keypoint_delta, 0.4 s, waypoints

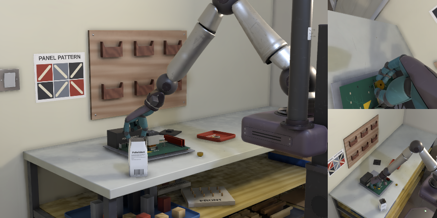R -101 384 1571, 2 100 7, -98 0 17, 15, tips 15 32 124, 24 61 125, 7 62 125, -10 43 56, -22 42 51. Base. Camera 445, 0 17 99, 100 0 0

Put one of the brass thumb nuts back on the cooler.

R498500500488501497518500501t502512497i499496499m500494498r500500500l501499500 B500500500
